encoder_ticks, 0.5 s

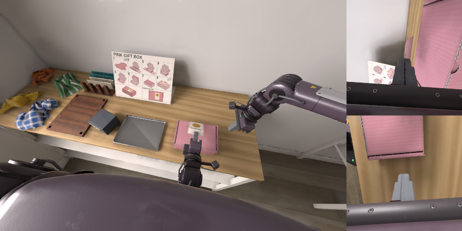R joints 95 51 -110 100 -65 9 48, 479 -203 1010, -1 21 -98, 100 3 0, 0. L joints 4 9 -82 101 82 -20 -91, 413 -36 1003, 97 -1 -25, -25 -1 -97, 0. Torso joints 854. Base. Head 12 55. Camera 126 13 1554, 56 12 -82, 21 -98 0
3134,2629,801,3190,1305,2148,2590,0,2097,2149,1113,3196,2982,1816,1013,0,854,0,0,2048,2185,2673

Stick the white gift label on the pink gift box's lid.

3133,2626,801,3189,1306,2147,2591,0,2023,2035,1170,3069,2950,1938,1019,0,855,0,0,2048,2185,2673
